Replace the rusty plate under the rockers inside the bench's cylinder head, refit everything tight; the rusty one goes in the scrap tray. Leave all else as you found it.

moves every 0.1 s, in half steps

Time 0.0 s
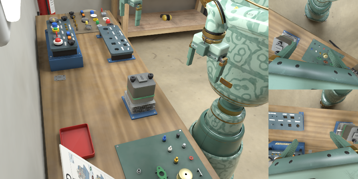C540 R500614507500600500560500420110e551524470 L566617416501600499560499420110e610553360

hold
L509500492
L519500478501500502500
L535498458
R503498501 L551498442
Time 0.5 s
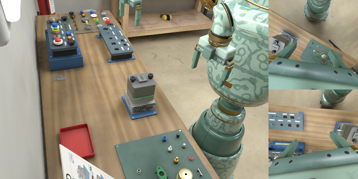C540 R499614507500600499560500420110e551524470 L571617410500600500560500420110e615554355

L560500431
L563500429
L560500431
L556500436e576518459
L547500447
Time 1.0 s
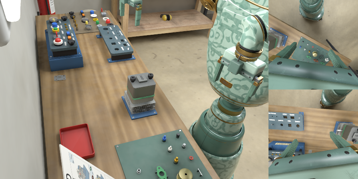C540 R500614507500600499560500420110e551524470 L586618393500600500560501420110e635556342

L532500465
L517498482
L506498494
hold
hold
hold
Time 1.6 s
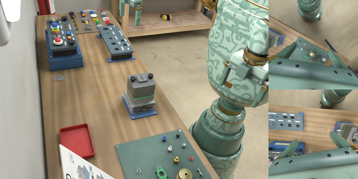C540 R500614507500600500560500420110e551524470 L589617389500600500560500420110e642557339

hold
R502498503
R503498508502500499500
R505498516503500498500e494510494
R505498523505500497500e491516489
R508498526507500496500e489516491
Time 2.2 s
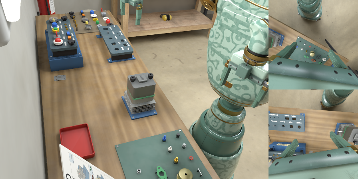C540 R500613509501600501560500420110e550526469 L589617389500600500560500420110e642557339

R508496531506500494500e486518490
R512492536507500493500e485522488
R512490540510500493500e483526485
R513488542512500492500e482530483
R515484545512500492500e482532483 L502500499
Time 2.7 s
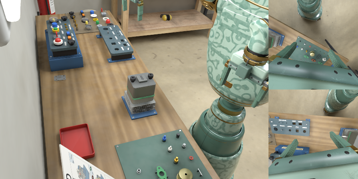C540 R503612519507599509560503420110e546531466 L589617389500600500560500420110e642557339

R516480547512500492500e481538482
R518474546513500491500e480542480
R519470543515500490500e480546480
R517464539516500492500e481550479
R517460537519498492500e482558476
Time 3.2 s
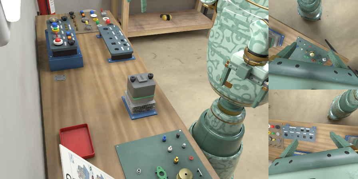C540 R507605531515597521561508421110e541542461 L589618389500600500560500420110e642557339

R515454531519496492500e481560479
R515450523519496492500e482564481
R513446516519494492500e485566481
R508444504522492493500e487576480
R504442492523490495500e491576482
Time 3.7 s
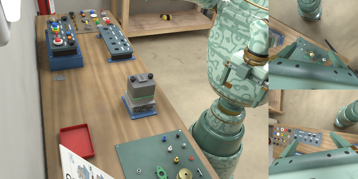C540 R511591536519590539565518426110e537559455 L589617389500600500560500420110e642558339

R501444480524488496500e497580481
R498446468526486495500e501584483
R493452454526482495500e504590485
R489458440527478494500e508592490
R483464427528472496500e513594494
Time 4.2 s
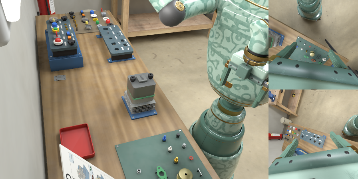C540 R509578527515578561576530443110e538581451 L589617389500600500560500420110e642557339

R477472414530466495500e518590495
R472476403529456493500e522584497
R463472393531446489500e522572500
R455462381538434485500e518556505
R449452368545426477500e513542506
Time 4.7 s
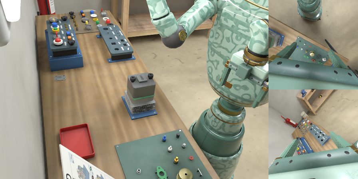C540 R502571503492559580592535483110e543602451 L589618389500600500560500420110e642557339

R449444354556420468500e506526506
R453440342567418460500e499514506
R462446331579422453500e496506508
R473460326593430448500e493502507
R483484326603442446500e491502508
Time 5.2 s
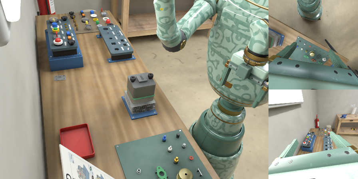C540 R490556458442516580577479560110e543605452 L589617389500600500560500420110e642557339

R490508336610456449500e487506513 L501500502
R495520362612476462500e482508519
R499508412609504498500e466516539
R512470471588522557500e445524570
R531440511560514602500e437526590
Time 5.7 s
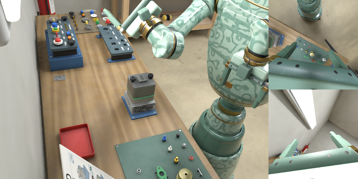C540 R490556429437455563568428515110e537609460 L589618389500600500560500420110e642557339

R553434518543494616500e445524591
R570446509541478612500e455518587
R578466494546470602500e461512586
R579488481555466591500e466508583
R577510471563464581500e470504582
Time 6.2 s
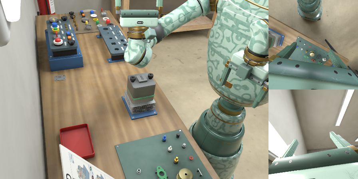C540 R507546429501404527598506519110e526614482 L589618389500600500560500420110e642557339

R576530462570464573500e474498580
R575548458577464566500e476490576
R576566455584468562500e476484573
R581584456587470562500e476472566
R587596461585474566500e477460552
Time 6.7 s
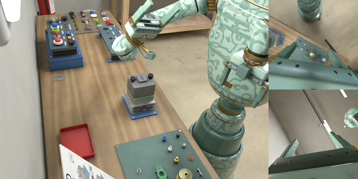C540 R527561417556422471572529563110e520612501 L589618389500600500560500420110e642557339

R587598471577476569500e478450536
R583594484565478570500e479444519
R572588496555480572500e479438504
R554584505547480572500e482436498
R537580512542482571500e484434491
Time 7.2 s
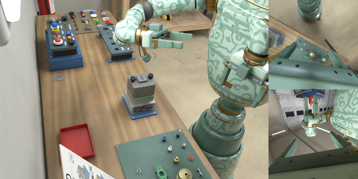C540 R547586413591490460542520589110e515598505 L589618389500600500560500420110e642557339

R518576517540484567500e488436489
R502570521537488567500e491436489
R484566523536494565500e493442490
R471558524535498563500e496442491
R459550525533500560500e498444494
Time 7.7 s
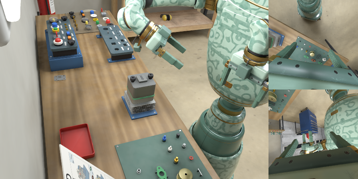C540 R547603418583548473526509596110e513583503 L589618389500600500560500420110e642557339

R449540524529504558500e499446496
R442530524525506553500e501452494
R439520524523508549500e503454501
R439514524522510548500e504454499
R441508523520512544500e504460499
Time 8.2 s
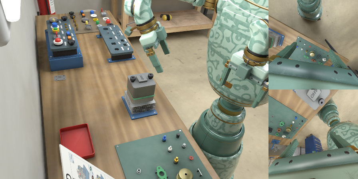C540 R531613424546588488531497595110e513571503 L589618389500600500560500420110e642557339

R441500520517512539500e504466499
R446496519514512536500e504470502
R449490517512510533500e506470501
R456490517510510529500e506472501
R464490514508508526500e504482502
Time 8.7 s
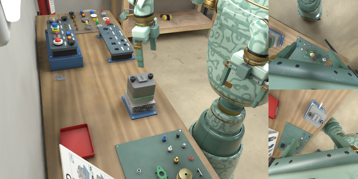C540 R517612429515599496542497591110e514563503 L589618389500600500560500420110e642557339

R467488512505508523500
R472488509504506517500
R481490508503504512500
R487496506503504508500
hold
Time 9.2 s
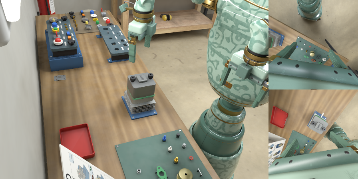C540 R511609431501600500547500588110e515560504 L589617389500600500560500420110e642557339

R498498501
R500498500501500502500
hold
hold
R501502502 L500502500
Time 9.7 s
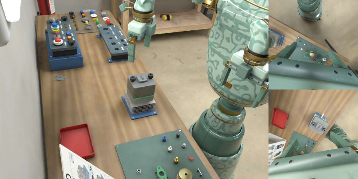C540 R511609431500600500547500588110e515559503 L589618389500600500560500420110e642557339

R501512502e497516502 L500512500e499496503
R500530500e493536500 L500528500e501500504
R500546500e490552499 L500544500e498512504
R499554498e487558499 L500554500e496524501
R499554498e488556501 L500554500e493528500
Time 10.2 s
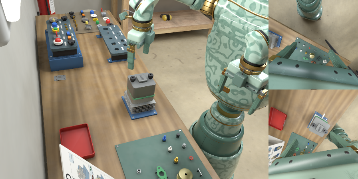C540 R510618431500600500547500588110e513569503 L589627389500600500560500420110e641560340

R501550502e488554501 L500548500e493528500
R504544502e488552501 L501544502e494528499
R503536501e488548501 L501538502e496524501
R501526502e490540499 L501526502e499516503
R501508502 Le501502504
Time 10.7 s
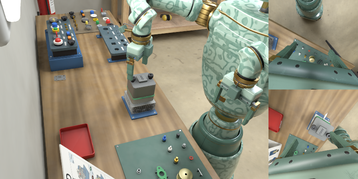C540 R510630431500600500547500588110e510582503 L589638389500600500560500420110e640566340

hold
L504498502
hold
hold
R517500511500536500460
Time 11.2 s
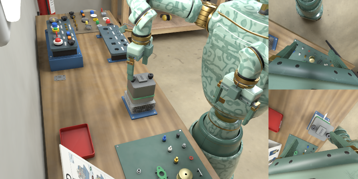C540 R511629431500600500547500588110e510582503 L589638389500600500560500420110e640566340

R535496525498574501460
R556492542498592501460
R566494550500592500465
R553508540500592500500 L500500500
R532522522500588500500
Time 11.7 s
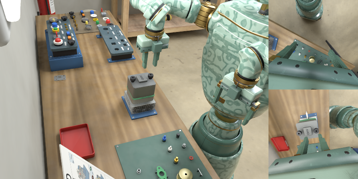C540 R523629441499600499595501532035e510587511 L589638389500600500560500420110e640566340

R513524508499558498500
R504516502501524497500
hold
R503502501
R501500502500500500500
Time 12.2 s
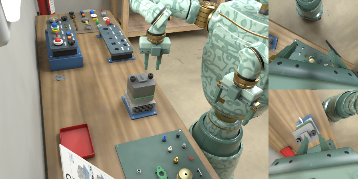C540 R525633442501600500600499506035e509590511 L589638389500600500560500420110e640566340

R500500500
R500502500500500500497
R503516501501504502500
R502530503501506502500
R502532503500508500500
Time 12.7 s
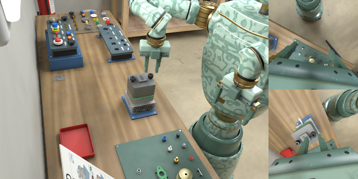C540 R525637442500600500600500503032e509592511 L589638389500600500560500420110e640566340

R502528503500508500500
R503522501498504501500
R503516501
R500510500
R500508500
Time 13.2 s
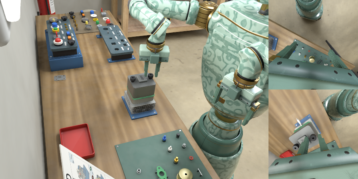C540 R525642442500600500600500500032e509596512 L589638389500600500560500420110e640566340

hold
hold
R501498502500500500468
hold
hold
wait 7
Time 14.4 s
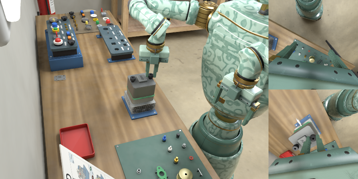C540 R525642442500600500600500500020e509596512 L589638389500600500560500420110e640566340

R501498502500456500500
R501498502502412499500
R501498502502390499500
R501498502502390499500
R501498502501390497500
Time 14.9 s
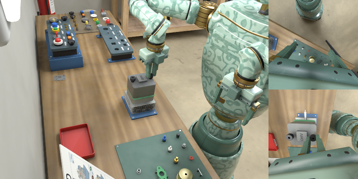C540 R525642442500600499576501565020e509593513 L589638389500600500560500420110e640566340

R499498503501390497500
R498498501502390499500
R498498501502390499500
R498498501500390500500
R498498501500390500500
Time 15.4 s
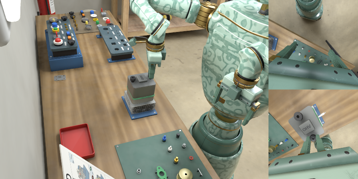C540 R525642442501600500487500599020e509588513 L589638389500600500560500420110e640566340

R498498501500390500500
R498498501500388500500
R498498501500388500500
R498498501501390497500
R498498501501390497500
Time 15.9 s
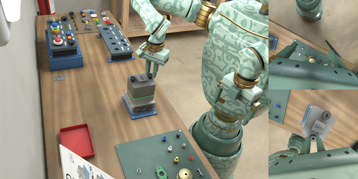C540 R525642442500600500409500542020e510584513 L589638389500600500560500420110e640566340

R500498500499390498500
R500498500499390498500
R500498500501390497500
R500498500501390497500
R500498500501390497500e504482499
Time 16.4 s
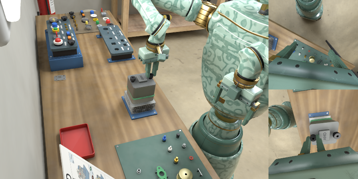C540 R525642442500600500415500447020e511581513 L589638389500600500560500420110e640566340

R500498500501390497500
R500498500502390499500
R500498500502390499500
R500498500502388499500
R500498500502388499500
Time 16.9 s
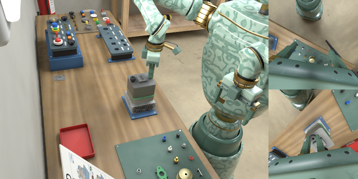C540 R525642442500600500499500400020e512578513 L589638389500600500560500420110e640566340

R500498500502390499500
R501498502502390499500
R501498502502398499500
R501498502502434499500
R501498502502474499500
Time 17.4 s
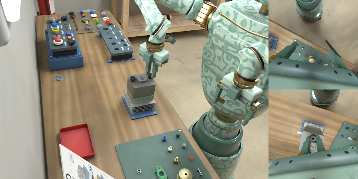C540 R525642442499600500576500435020e512575512 L589638389500600500560500420110e640566340

hold
hold
R499498503500500500511
hold
R501498502500508500500
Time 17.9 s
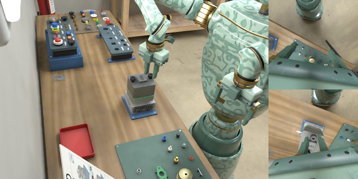C540 R525642442499600500577500437031e512575513 L589638389500600500560500420110e640566340

R502498499500546500500
R502500499500588500500
R501500502500610500500e499504496
R501500502501616502500
R500498500499616503500
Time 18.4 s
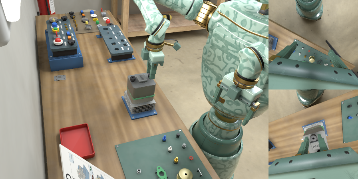C540 R525642442500600501515501401031e512576512 L589638389500600500560500420110e640566340

R500500500499614503500
R501500502498614501500
R503498501498616501500
R501498502500616500500
R500500500501616502500
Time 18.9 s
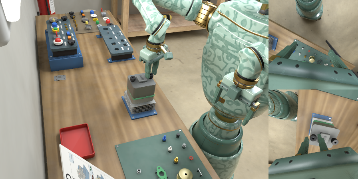C540 R525642442500600500422500437031e511580513 L589638389500600500560500420110e640566340

R500500500501614502500
R502500499499614503500
R503500501498616501500
R501500502498616501500e498510501
R500498500501614502500
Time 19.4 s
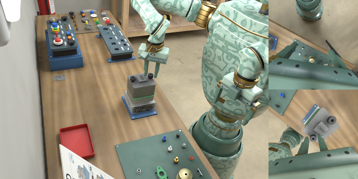C540 R525642442501600500407501536031e510584513 L589638389500600500560500420110e640566340

R500498500501614502500
R502500499501614502500
R501500502499616503500
R501500502499616503500
R501500502498614501500
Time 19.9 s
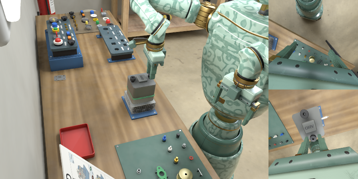C540 R525642442500600500484500599031e509588513 L589638389500600500560500420110e640566340

R502500499500614500500
R502498499500608500500
R500498500501570502500
hold
R501500502500504500500
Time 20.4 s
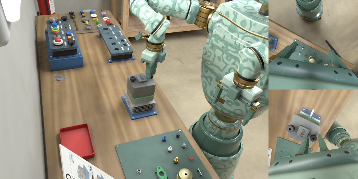C540 R525642442500600500553500585031e509591513 L589638389500600500560500420110e640566340

R503500501500500500470
hold
hold
hold
R500500500500492500500
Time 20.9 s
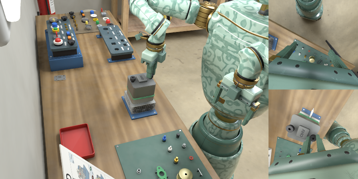C540 R525642442500600500554500584020e509591513 L589638389500600500560500420110e640566340

R500500500500452500500
R500498500499410498500
R500498500501390497500
R500500500501386497500
R500500500500386500500e504474499
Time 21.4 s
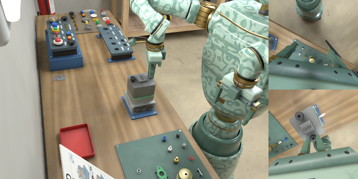C540 R525642442501600500483500598020e509588513 L589638389500600500560500420110e640566340

R500498500500386500500
R500498500499384498500
R500498500499384498500
R500498500499384498500
R500498500499386498500
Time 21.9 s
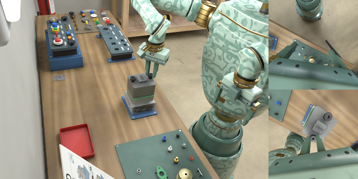C540 R525642442500600500406500534020e510583513 L589638389500600500560500420110e640566340

R500498500501386497500
R500498500501384497500
R498498501501384497500
R498498501501386497500
R498498501501386497500
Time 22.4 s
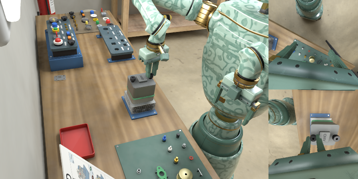C540 R525642442500600500423500437020e511580513 L589638389500600500560500420110e640566340

R498498501502386499500
R498498501502384499500
R498498501502384499500
R498498501502384499500
R498498501502386499500
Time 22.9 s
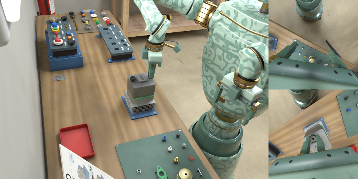C540 R525642442500600500516500401020e512577513 L589638389500600500560500420110e640566340

R498498501500386500500
R498498501500392500500
R498498501500430500500
hold
hold
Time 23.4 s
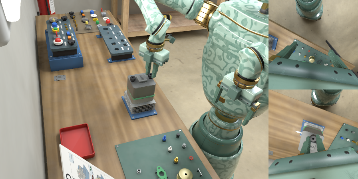C540 R525642442500600500577500437020e512575513 L589638389500600500560500420110e640566340

hold
R498500501500500500510
hold
hold
hold
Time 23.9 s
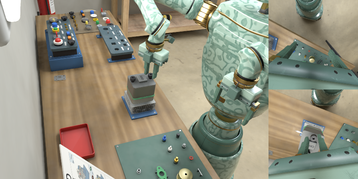C540 R525642442500600500578500437030e512575513 L589638389500600500560500420110e640566340

R503498501500526500500
R503498501501570502500
R501500502501602502500
R500500500498614501500e500504500
R500500500498616501500
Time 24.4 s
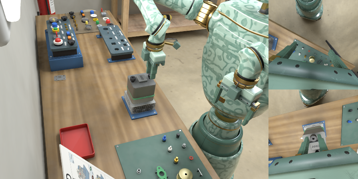C540 R525642442500600500525500403030e512576513 L589638389500600500560500420110e640566340

R501498502501616502500
R503498501501614502500
R503500501499614503500
R500500500498616501500
R500500500498616501500
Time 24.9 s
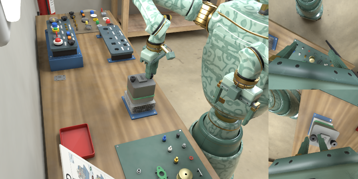C540 R525642442500600500429500430030e511579513 L589638389500600500560500420110e640566340

R500500500499614503500
R501498502501614502500
R501498502500616500500
R500500500498616501500
R502500499499614503500
